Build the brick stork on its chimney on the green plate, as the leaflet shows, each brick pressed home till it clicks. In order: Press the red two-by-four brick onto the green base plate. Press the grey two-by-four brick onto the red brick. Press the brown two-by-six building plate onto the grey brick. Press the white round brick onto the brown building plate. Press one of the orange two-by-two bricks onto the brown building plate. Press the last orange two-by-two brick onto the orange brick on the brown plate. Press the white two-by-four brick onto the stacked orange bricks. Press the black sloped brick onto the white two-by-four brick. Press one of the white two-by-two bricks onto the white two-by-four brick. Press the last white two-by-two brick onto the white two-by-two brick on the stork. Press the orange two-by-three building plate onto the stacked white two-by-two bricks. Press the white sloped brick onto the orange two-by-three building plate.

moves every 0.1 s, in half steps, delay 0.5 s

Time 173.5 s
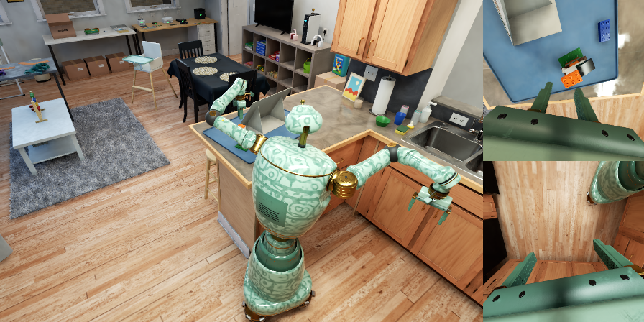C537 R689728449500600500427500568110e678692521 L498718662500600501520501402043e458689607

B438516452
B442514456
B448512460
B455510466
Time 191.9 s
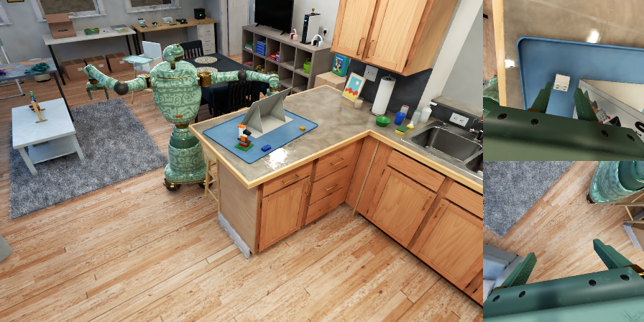C537 R231728753500600500599500513110e292691720 L565759793500600500557500418043e503708830

L500512500
hold
hold
hold
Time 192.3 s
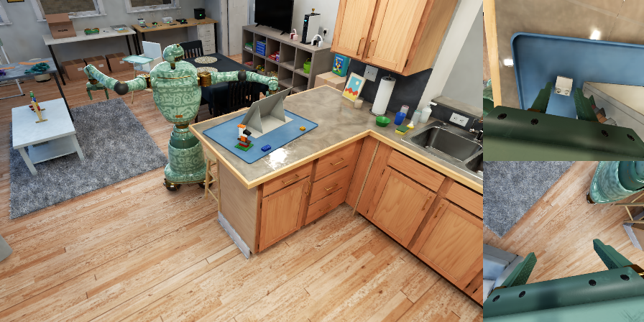C537 R231728753500600500599500513110e292691720 L564766793500600500557500418043e503709831

L498498501500500500460
L500498503500500500460
L501498502500500500466
L500500500
L499490498
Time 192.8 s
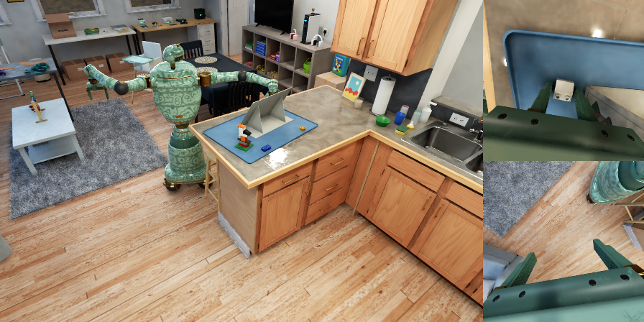C537 R231728753500600500599500513110e292691720 L564769793499600500557501418043e503709830

L500472500
L491450489500502500500
L477434472500504500500e502492499
L462428446500516500500e501492494
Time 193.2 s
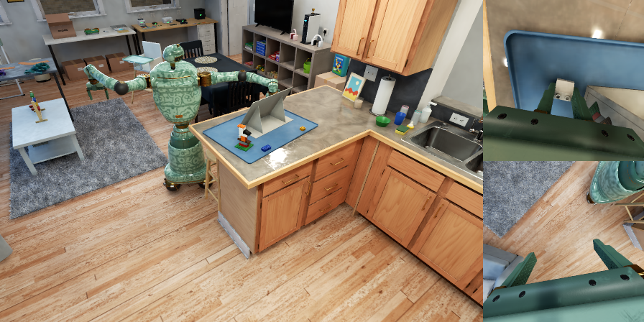C537 R231728753500600500599500513110e292691720 L564768793499600500557501418031e503709830

L447430424500534500500e505490481
L439438411500548500500
L434448405500556500500
L432450403501560502500
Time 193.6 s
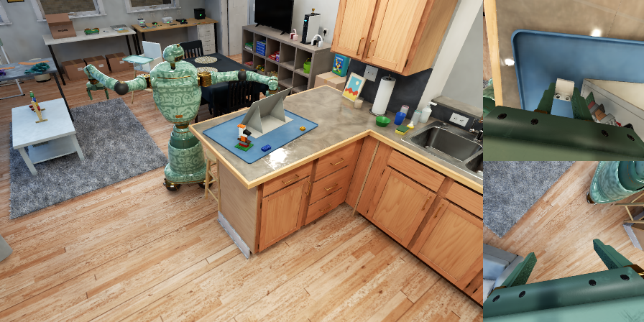C537 R231728753500600500599500513110e292691720 L562759790499600500555500417031e503708831

L434452405500560503500
L434452405498558501500
L434452405500558500500
L434452405500560500500e502500413
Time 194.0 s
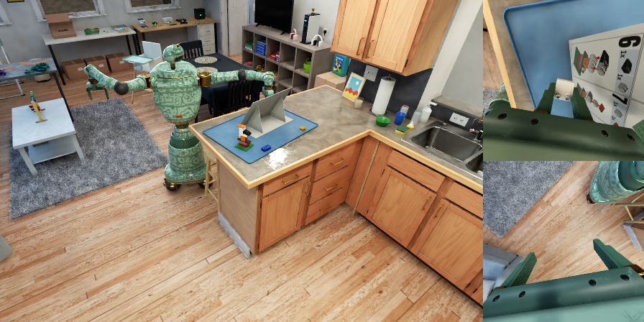C537 R231728753500600500599500513110e292692720 L550745772500600500526500404031e504706826

Re499500498 L435452403498560501500e495482414
L437452409498554501500e490468421
Re502500499 L442452415500546500500e485458427
Re500498500 L452462431500532500500e482460440
